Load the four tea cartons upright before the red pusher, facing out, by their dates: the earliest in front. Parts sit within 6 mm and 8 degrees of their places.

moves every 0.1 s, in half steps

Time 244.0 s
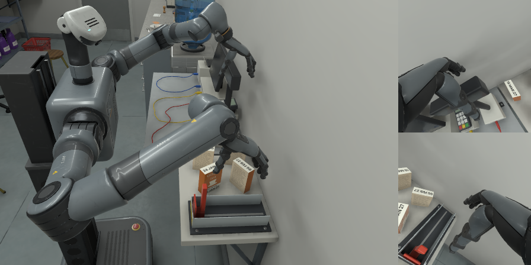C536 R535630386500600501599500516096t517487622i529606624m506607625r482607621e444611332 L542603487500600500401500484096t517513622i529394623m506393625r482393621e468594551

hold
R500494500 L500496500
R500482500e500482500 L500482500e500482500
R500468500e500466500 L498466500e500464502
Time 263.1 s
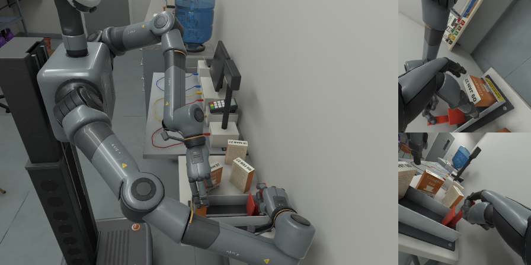C536 R559665382502590543507457590000t535578594i530610621m506540565r487538560e477624352 L512658391527596501493501600093t516509623i528401625m506399625r487459559e478569491

L509454519500464504500t500503499m500494500r500501506e491470515
L510478525499450508500r500501505e499490516
L512492529497444508500t500501500e503498512
L512500529497442508500i500499500r500500502e501498508
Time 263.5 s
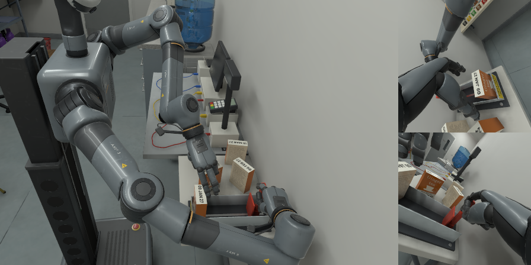C536 R559665382502590543507457590000t535578594i530610621m506540565r487538560e477625352 L514651397521597509456501590096t516513622i529394624m506392625r487460566e477565494

L512500529497440508500e500498502
L512500531496440506500e498498498
L512500531496440506500e496496496
L512500531496442506500e496496494
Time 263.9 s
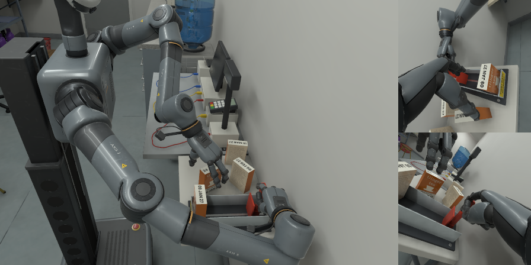C536 R559665382502590543507457590000t535578594i530610621m506540565r487538560e477625352 L516651403512599512424501565096t516512622i529395624m506392625r487460566e477565495

L512500531494442506500e497496492
L512502531494442504500e497498490
L512502533494440504500e497498488
L512500533494440502500
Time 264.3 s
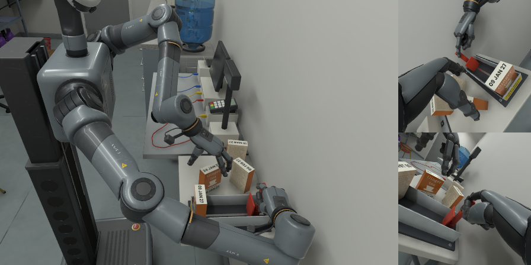C536 R559665382502590543507457590000t535578594i530610621m506540565r487538560e477624352 L518651411502599510402500521096t516512622i529395624m506392625r487460566e476564493

L512500533494442502500
L510500533494440502500
L510500533494440500500e497504486
L510502533494442498500e495502486
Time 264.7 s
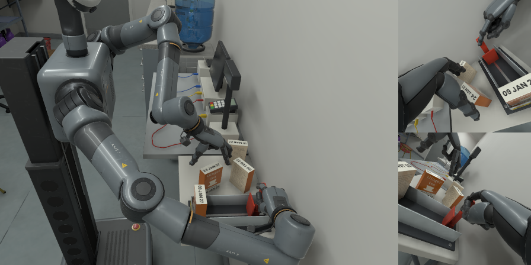C536 R559665382502590543507457590000t535578594i530610621m506540565r487538560e477624352 L520651417499600505403500476096t516512622i529395624m506392625r487460566e476565491

L510508531492444497500e499506486
L510514527494448498500e501512486
L508516521496462500500e503514488
L503514512498478500500
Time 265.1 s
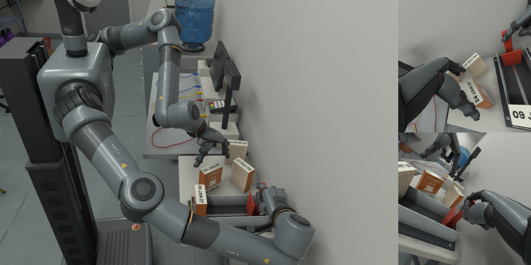C536 R559665382502590543507457590000t535578594i530610621m506540565r487538560e477624352 L521654422500600500416500446096t516512622i529395624m506392625r487460566e476567488

L502508506
hold
hold
L500508500500500500500t500499501i500501501m500502500
L500516500m500501500
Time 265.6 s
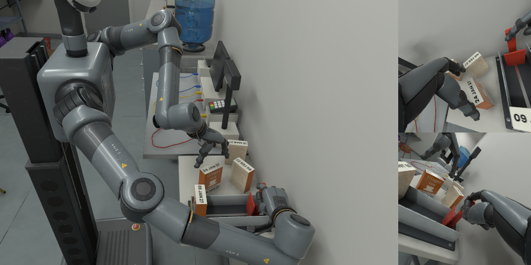C536 R559665382502590543507457590000t535578594i530610621m506540565r487538560e477624352 L521655423500600500417500444096t516512622i529395624m506393625r487460566e477568488

L502528500t500495501i500503501m500503500r500500499
L502538500500500498500t500498501i500501501m500503500r500500501e510530497
L500542500m500503500r500500501e516542501
L500542500
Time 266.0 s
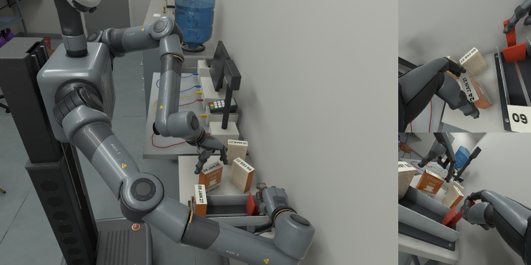C536 R559665382502590543507457590000t535578594i530610621m506540565r487538560e477625352 L521662423501600500417501444095t517509623i529398625m506396625r487460567e479574487

L502532500
L500520500
L500510500
hold
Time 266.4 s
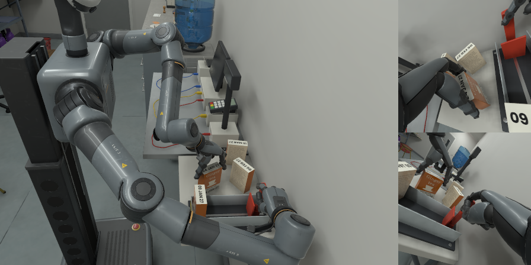C536 R559665382502590543507457590000t535578594i530610621m506540565r487538560e477624352 L521667423501600500417501444094t517509623i529399625m506397625r487460567e479577487

hold
hold
Lt500495501i500503500m500505500
Li500503500
Lt500494500i500500499m500505500
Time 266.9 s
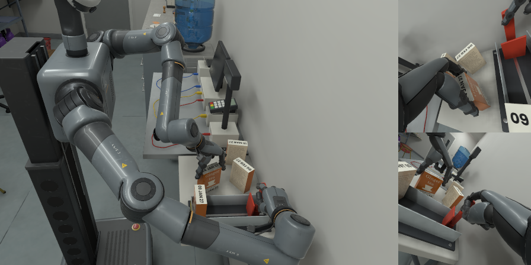C536 R559665382502590543507457590000t535578594i530610621m506540565r487538560e477624352 L521667423501600500417501444087t517506624i528404626m506401625r487460567e480577487

Lt500501500i501494498m500505500
Ri500500499 Lm500505500
Lm500505500
Lm500505500
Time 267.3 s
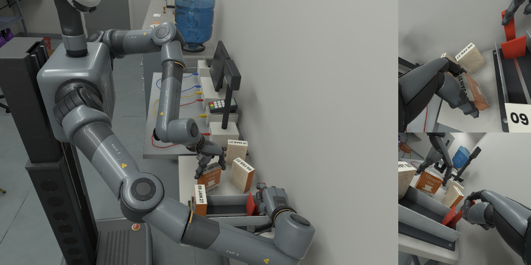C536 R559665382502590543507457590000t535578594i530610620m506540565r487538560e477624352 L521667423501600500417501444087t516508623i528402626m506407625r487460567e480577487

Ri500498500 Lm500505500
Lm500505500
Ri500499501 Lt501498501m500501500
Lt500494502i500498500m500502500r500500499
Lt500489502i500501500m500503499r500500497
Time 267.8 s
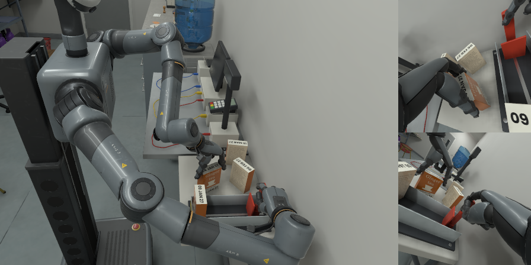C536 R559665382502590543507457590000t535578594i529609621m506540565r487538560e477624352 L521667423501600500417501444084t517506624i528401626m506409625r487460566e480577487

Lt500488502m500505499
Ri500500501 Lt500492502m500506500r500500497
L502492500i500501501m500509500r500500497
Ri500501500 L500478500r500500497
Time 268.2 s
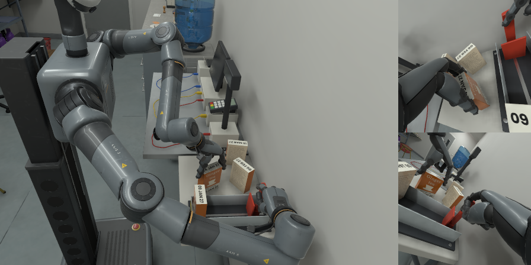C536 R559665382502590543507457590000t535578594i529609621m506540565r487538560e477624352 L521666423501600500417501444081t517503625i528402626m506409625r487460562e479577487

Ri500501499 L502454498500502500500i500502500m500509499r500500497
Ri500502499 L502428498500506500500t499492501r500500497
L507420492500518500500
Ri500501500 L511434485500534500500r500499497e492462523
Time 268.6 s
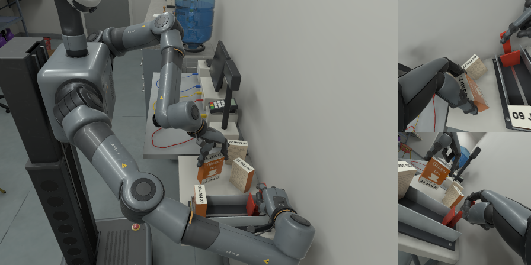C536 R559665382502590543507457590000t535578594i530610621m506540565r487538560e477624352 L522653422501600500414501449079t516504624i528405627m506411625r487460559e479570491

L516460479500546502500e496474524
L520482473500554502500e502490526
L522496472500560500500t501492501r500499499e508504529
Ri500501499 L522502472498562500500e508506529
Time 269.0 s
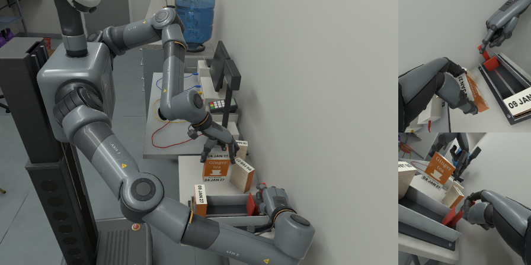C536 R559665382502590543507457590000t535578594i530610621m506540565r487538560e477624352 L526648415500600500400500492078t516503624i528405627m506411625r487458557e479567496

L518502473498560500500
L516500473500560500500
L514500471500560500500
L510500471498560500500
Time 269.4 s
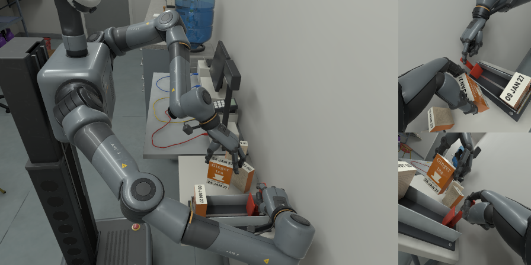C536 R559665382502590543507457590000t535578594i530610620m506540565r487538560e477625352 L529648409500600501407500536077t516503624i528405627m506412625r487458556e481570501

L502500470498560500500e507514515
L496502472498560500500e506512506
L490502469500560502500e504514504
L488500469500560500500e506520498
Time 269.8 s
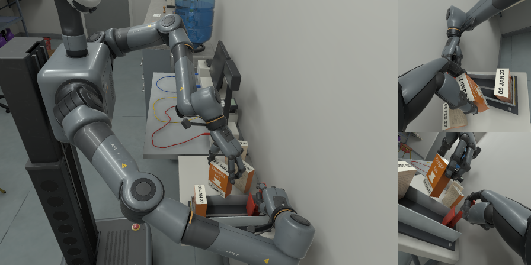C536 R559665382502590543507457590000t535578594i530610620m506540565r487538560e477625352 L528648402500600500432499573077t516503624i528405627m506412625r487458556e482573502

L486498469498560500500
Ri500500501 L484500471500560500500
L484502471500560500500
L484504471500558500500
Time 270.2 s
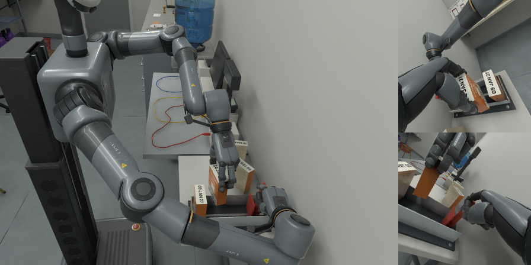C536 R559665382502590543507457590000t535578594i530611621m506540565r487538560e477624352 L525648396500600500471500596077t516503624i528405627m506412625r487458556e484582501

Ri500502499 L488508475500548500500
Ri500501499 L493510483500532500500
Ri500501499 L497510492500518500500
L498504498500508498500
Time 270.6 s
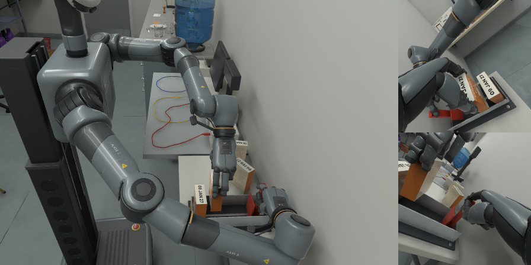C536 R559665382502590543507457590000t535578594i530611620m506540565r487538560e477624352 L523650392499600500491500600077t516503624i528405627m506412625r487458556e484591496

Ri500499500
hold
Ri500499500
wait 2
L500500500498498502500
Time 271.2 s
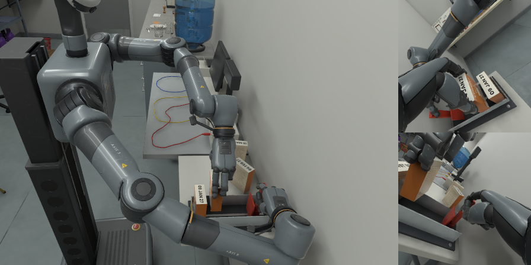C536 R559665382502590543507457590000t535578594i530610620m506540565r487538560e477624352 L523650392500600500492500600077t516503624i528405627m506412625r487458556e484591496

Ri500499501 L498500498498498504500t499493501i501498499m500505500r500499500
L496506494497498508500
L493512491495496508500
L492524493
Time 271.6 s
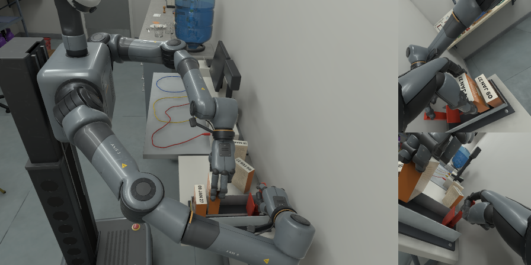C536 R559665382502590543507457590000t535578594i530610621m506540565r487538560e477624352 L522652391496600497489502599077t515503624i528405627m506411625r486457556e484592496

L496532498e500512498
L498538500500500502500e498510494
L500540500e498516494
L500538500
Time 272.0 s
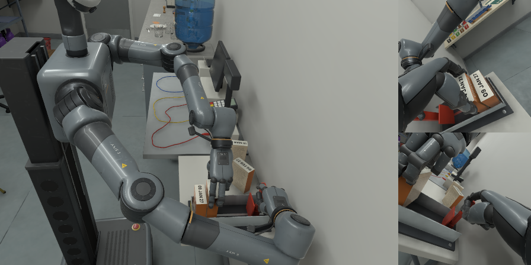C536 R559664382502590543507457590000t535578594i529610621m506540565r487538560e477625352 L521660390495600497489502599077t515503624i528405627m506411625r486457556e484595495

L502536502
L502528500t501493501i501498499
Ri500500499 L500516500
L500506500
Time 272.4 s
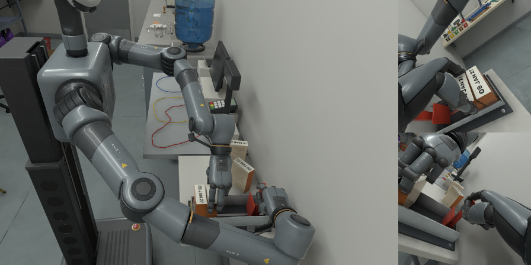C536 R559665382502590543507457590000t535578594i529610621m506540565r487538560e477624352 L521665391495600497489502599077t516503624i528405627m506411625r486457556e484599494

hold
Ri500499500
Ri500498501
Lt501495502m500504500
Lt500498501i500499500m500501500
Ri500500501 L502500500t500499500m500499500
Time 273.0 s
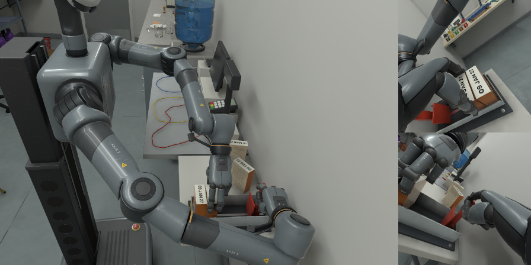C536 R559664382502590543507457590000t535578594i529609621m506540565r487538560e477624352 L521665391495600497489502599081t516505624i528405627m506410625r486457556e484599494

L502500500t500499500i500499500m500499500
Ri500501500 L500496500t500501500i500498500m500499500
L500484500t500502500i500497499m500498500
Ri500501499 L502470500t500505499i500496499m500493500r500501502
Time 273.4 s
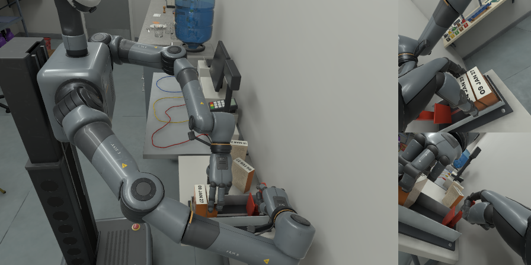C536 R559665382502590543507457590000t535578594i529610621m506540565r487538560e477624352 L521664391495600497489502599083t516506624i528404627m506409625r486457556e484598495

L507452509500496498500t501506498i501493498m500485499r500501505
L514440521500492494500i501492498m500486500r500501505e504452526
L531452542503484488500i501494498r500501505e503440538
L544472559505474482500i500496499m500497500r500501505
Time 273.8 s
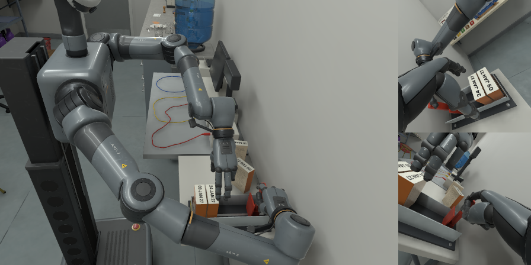C536 R559665382502590543507457590000t535578594i530610620m506540565r487538560e477625352 L524653395500600498483502599096t517512622i529397624m506393625r487458562e485589500

L555488574508468479500t500501500r500501504
L558498579508466479500i500499500r500501503
L562502581510466477500
L560504579512466479500
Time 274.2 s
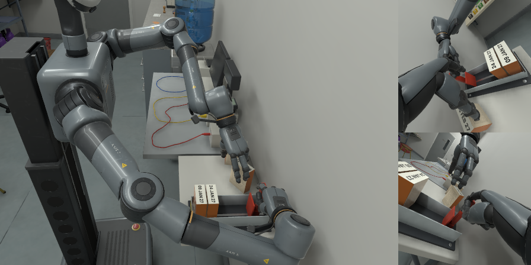C536 R559665382502590543507457590000t535578594i530610620m506540565r487538560e477624352 L539652414518598508457501590096t517513622i529395624m506393625r487460567e484577509

L558508577513466481500i500499500
L555514570513470483500e497494514
L540518549509478487500e500500506
L526514530507486490500
